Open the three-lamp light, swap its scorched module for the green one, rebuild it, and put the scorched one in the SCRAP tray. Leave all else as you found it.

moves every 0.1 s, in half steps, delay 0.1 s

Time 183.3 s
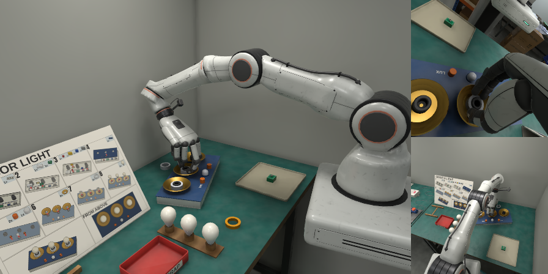C522 R480635513499600499581501441030t523540676i533591678m509593677r486558588l470557580e530537471

R500502500503400497500
R500502500503402497500
R498502499503402499500
R500502500503400499500
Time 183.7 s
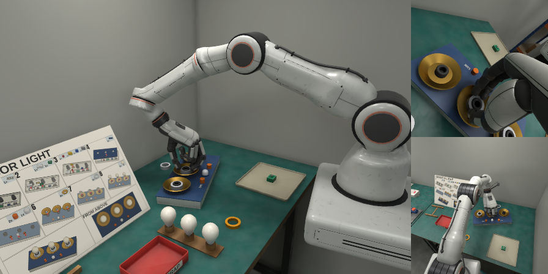C522 R479635513499600500599501512030t521540676i533590678m509593677r486558588l470557580e529524460

R501502498503400499500t501504499m500498500
R501502498503400499500
R503504499503402499500
R503504499503402499500t501506499i501500500m500499500r499500499
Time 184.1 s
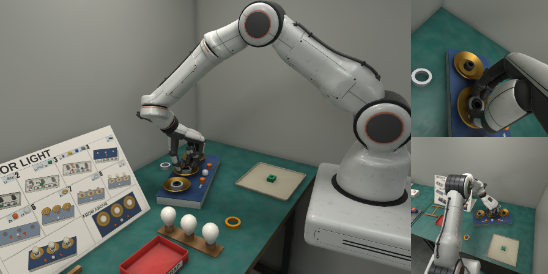C522 R478634513500600499563501577030t521539676i533588677m509592677r486558588l470557580e536506451

R503502499502400501500
R505504498502402501500t499507499
R505504498502410501500i499499500
R507504499502416501500t498506499
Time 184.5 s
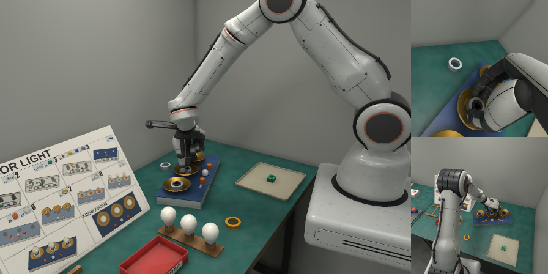C522 R477634512500600500494500600031t524538677i534588677m509591677r486558588l469557580e547493448

R509504499500440500500t498505499i500501500m500501500r500500501
Rt497501499i500506500m500504500r500500503l501499502
R506502502501494503500t497496500i500511501m500507501r500499504l500500502
R504496502t497495500i500510501m500507501r500499504l500500502
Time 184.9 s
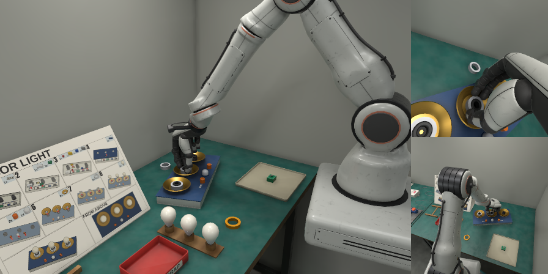C522 R478634511501600499452501588032t524538676i533590677m509593677r486558589l470557580e554489451

R503494503502522501500t497495500r500500503l500500502
R500494504500558500500t498497500i501504500m500503500r500500502
R500500500500582500500t499499500i501503500m500503500l501499502
R503502499501592498500
